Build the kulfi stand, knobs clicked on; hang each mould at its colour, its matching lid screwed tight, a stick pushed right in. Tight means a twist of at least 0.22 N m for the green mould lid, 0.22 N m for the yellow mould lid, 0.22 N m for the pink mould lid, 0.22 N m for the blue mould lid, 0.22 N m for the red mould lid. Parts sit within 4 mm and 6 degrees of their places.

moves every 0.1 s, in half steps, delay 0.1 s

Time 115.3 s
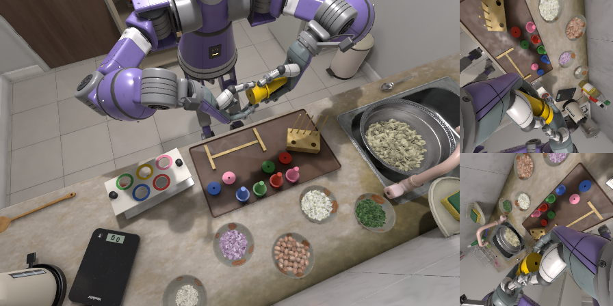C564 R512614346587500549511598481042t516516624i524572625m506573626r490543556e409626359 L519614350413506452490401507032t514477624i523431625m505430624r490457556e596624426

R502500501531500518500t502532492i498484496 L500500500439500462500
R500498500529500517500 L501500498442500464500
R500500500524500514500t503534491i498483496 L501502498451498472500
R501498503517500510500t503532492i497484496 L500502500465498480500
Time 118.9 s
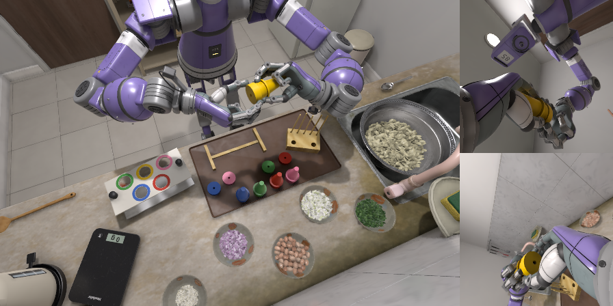C564 R512614345587500550548525416047t515512625i524574626m506574625r490540566e396642369 L519614350411496454538549422032t512477624i523431625m505429625r490457556e587645418

Rt502533493i498484496m500483495r500500497
Rt504544486i497477493m499478492 L500500500498500499500
R501498503507500504500r500500497 L500500500486500492500t506461484i498521493
R501498503514500508500t505543485i497475492m500477491r500500497 L500500500472500484500
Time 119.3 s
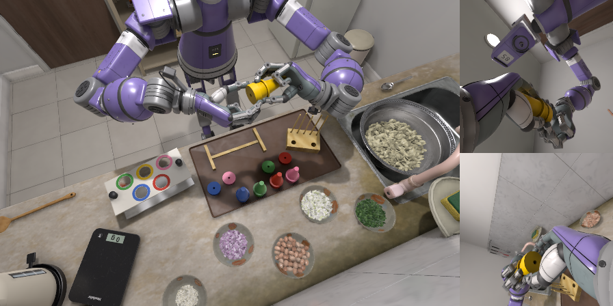C564 R512614345587500550548525416042t514516624i523573625m505572625r490540563e396642369 L519614350411496455538548421032t512477624i523431625m505429625r490457556e587645418

R500500500521500512500 L500500500457500475500
R500500500528500516500r500500497 L500500500444500468500
R500500500531500518500 L500500500441500466500
R500500500529500517500t510544485r500501497 L500500500444500465500
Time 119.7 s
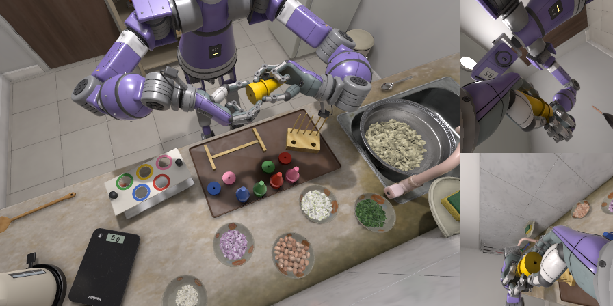C564 R512614346587500550545544422041t510516624i524572625m507572625r490540560e397639367 L519614350410497456544510411032t516477624i524431625m505430624r490457556e586639415

R500500500500500500500 L500500500500500500500
Rt515544485i497477493m498476491r500501498
hold
hold
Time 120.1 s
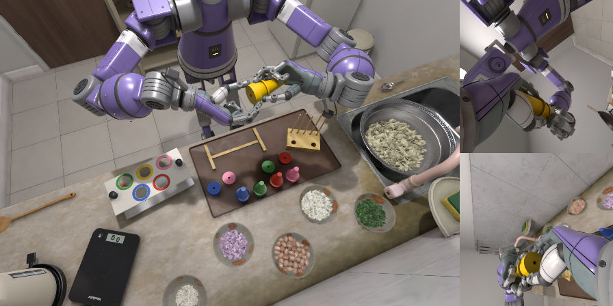C564 R512614346587500550544547423041t513515624i524572625m506571625r490542557e397638367 L519614350410497456544503410032t516477624i524431625m505431624r490457556e586638415

Rm499479492r500501499
Lt500460484
R500498500503500502500 L500502500496500495500
R500498500509500505500 L500502500487500490500
R502498501509500505500 L500502500487500490500
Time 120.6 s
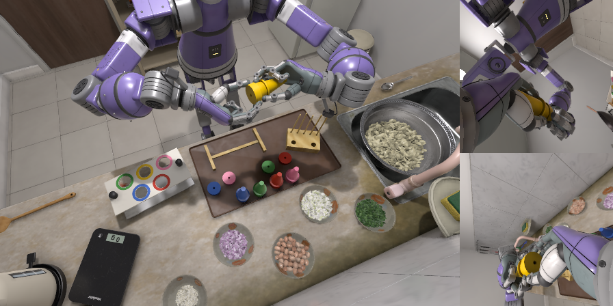C564 R512614346587500550544548424041t512515624i524572625m504571625r490543556e397638367 L519614350410498456544501410032t517477624i524431625m505431624r490457556e586637415

hold
Rt513544484m501478491 L500502500497500498500
R500498500
hold
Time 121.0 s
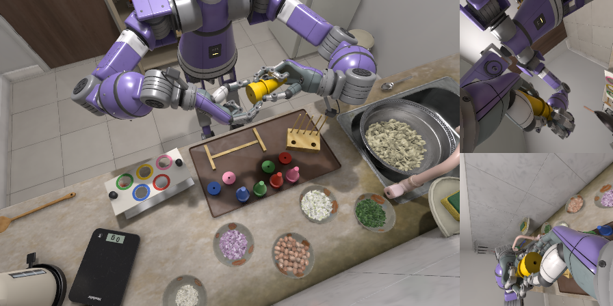C564 R512614346587500550543550425041t511515624i524572625m506571625r490543556e398637366 L519614350410498456544495410032t517478624i524431625m504431624r490457556e586636414

Lt499460484
hold
R500496500t514545484
hold
Lt498460484m501521491
hold
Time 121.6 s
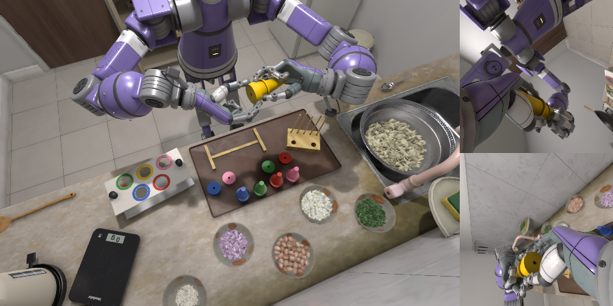C564 R512614346587500550543550425041t512515624i525572625m506571625r490543556e398637366 L519614350410498456544495410032t516478624i524431625m505431624r490457556e586636414

hold
R500498500488500493500t511533491i497483495m499484494
R500498500477500487500t503510499i499495499m500495499
R500498500483500490500t500499500i500501500m500501500
Ri500501500
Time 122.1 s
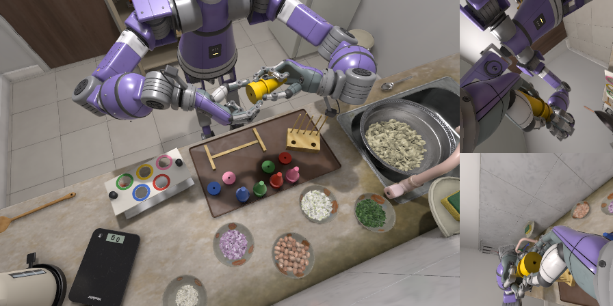C564 R512614346587500549545539420043t512514624i525572625m506572625r490543556e397639367 L519614350410498456544495410032t513478624i524431625m505430625r490457556e586636414

Rt501499500i500502500m500501500
R500502500t502498500i500502500m500501500
R495502497t502496500i500506500m500505500r500499502 L505500503
R490502494t502493500i499510500m500511500r500499505 L512500507t508461485m499523490
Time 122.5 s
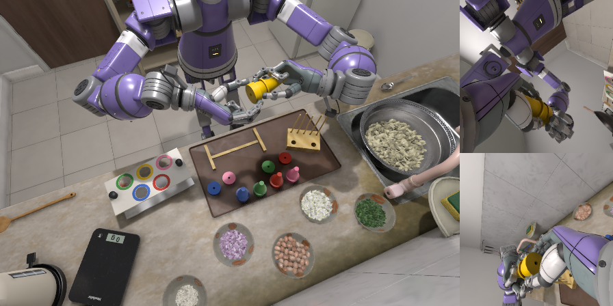C564 R512614346587500550546538420048t512512624i525575626m506575626r490543556e397639367 L519614350410499456544495410031t508477623i524433625m506429625r490457556e586636414

R486500492t502495500i499509500r500499505 L517500510
R486500492t502498500r500499506 L517498510t510461485
R491500495t501501500r500499505 L510498506
Rr500499504 Lt510460484
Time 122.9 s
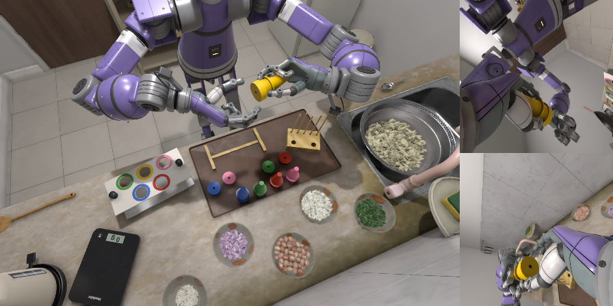C564 R509614344587500549546538420063t514507624i524585626m506585626r490541563e396640368 L522614352410499456544495410031t510477624i525433625m506429625r490456556e588636416

L500500500
Rr500500501
hold
hold
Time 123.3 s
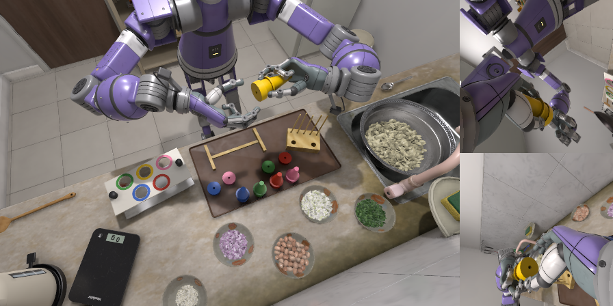C564 R509614344587500549546538420062t514508624i524585626m506586626r490540566e395640369 L522614352410499456544495410032t512478624i525432625m506430625r490456556e588636417

R500502500
hold
R500502500
Lt508460483i496520493
hold
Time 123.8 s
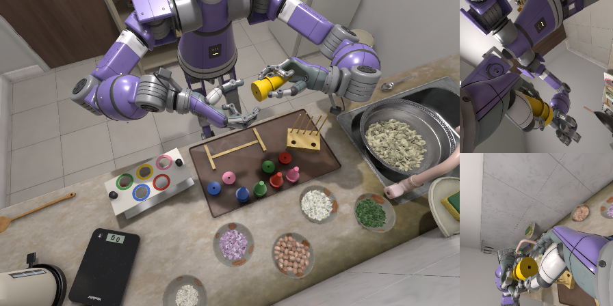C564 R509614344587500550546538420062t514508624i524585626m506586626r490540566e395640369 L522614352410499456544495410032t512478624i525432625m506430625r490456556e588636417

hold
Ri500501500m500499500
Rt501496501i498507501m499488496
Rt501488500i495514500m499470481
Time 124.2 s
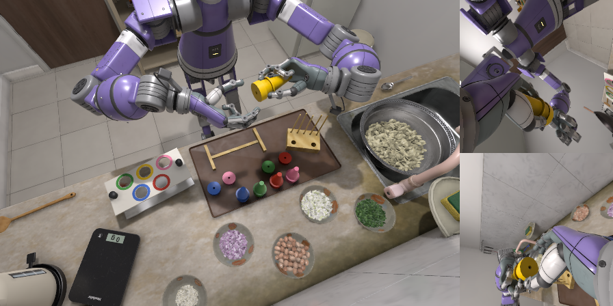C564 R509614344587500550546538420063t514508624i524585626m506586626r490540566e395640369 L522614352410499456544495410032t516477624i523431625m505430625r490456556e588636417

Rt501483499i494517498m499464463
Rt500485498i493513497m501473461
Ri498507498m501488473
Ri498502499m501496489 Lt503460484
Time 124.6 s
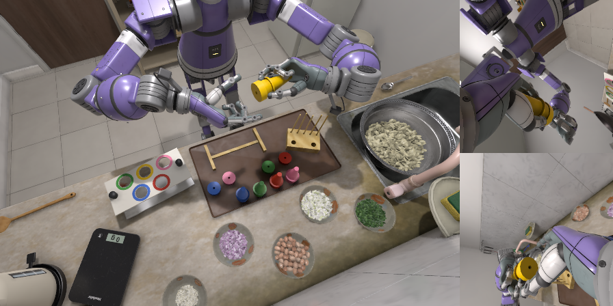C564 R509614344587500549546538420069t515491624i517603624m505547590r490540566e395640369 L522614352410499456544495410032t516477624i523431625m505430625r490456556e588636417

Rm500499493
Rm500500495
hold
R503502502498498499500t500511502i499488502 L503500499498498499500
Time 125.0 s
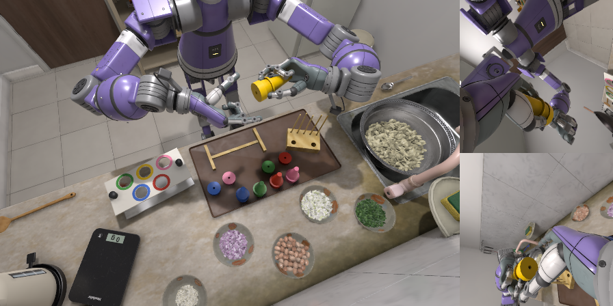C564 R509614344587500549546538420071t515488623i515605623m506543576r490540566e395640369 L522614352410499456544495410032t516477624i523431625m505430625r490456556e588636417

R509508505496496500500t500516501i499482498 L510500499494498494500
R517516507489492503500t500515498i500483494 L522500499487496490500
R526524510481486505500t500511493i501487487 L533498498478494483500t502460484
R537532516471480506500t500510486i501489486 L545498498470492476500
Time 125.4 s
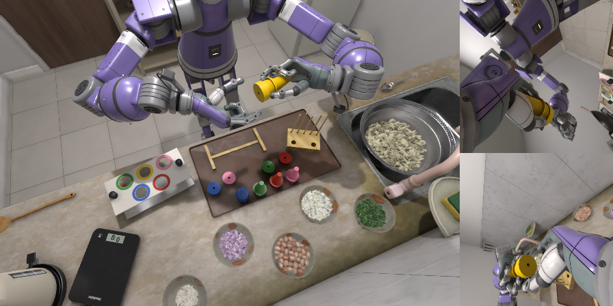C564 R511616345585503552548535420047t515503624i515587622m506543574r490540566e397641368 L525614352411500455545489412032t516477624i523431625m505430625r490456556e589635417

R545540521466476508500t501510485i501490490 L555498497464492470500
R551546524462476510500t501510489i501490496 L560500495463490467500
R552546525459476511500t501512495i501491499 L562498496461490468500
R552544525458478513500t501510498i501489500 L562498496459490467500
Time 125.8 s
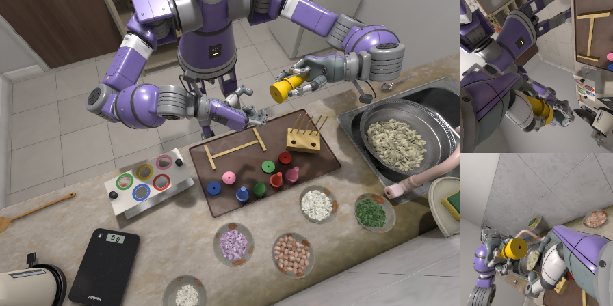C564 R520625350575522563560519422027t516516608i516573608m506543574r490540566e406645364 L536614351415506448545458421032t515477624i523431625m505430625r490456556e593629421

R550544526459482516500t501510500i501495500e546488480 L559500497461490468500
R551544527459484520500t501507500i501495500 L559498497461490468500
R550544529458486522500i500498500 L560498495460488465500
R552544530459488523500t499496499i500496499 L562500496460488465500
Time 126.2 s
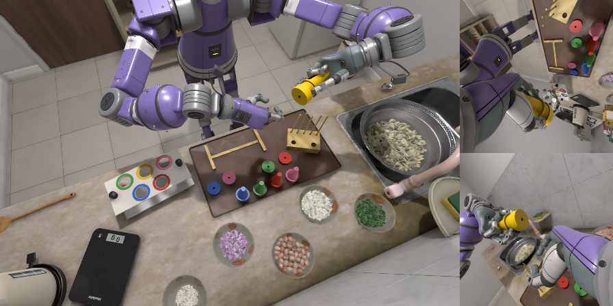C564 R530636355561550562570504428010t517528607i518564608m506543574r490540566e417643360 L549614350420508440536427442032t515477624i523431625m505430625r490456556e597625428

R552544530460490525500t500504496i502490495m500500498r500500498 L559500497461490468500
R552544530461492528500t500502500i500500499m500501500r500500501 L555500497464490470500
R552544530460494530500i499503501m500500501r500500501 L549500496467492474500
R552544530461494531500t500500501m500500501 L539500497474494481500
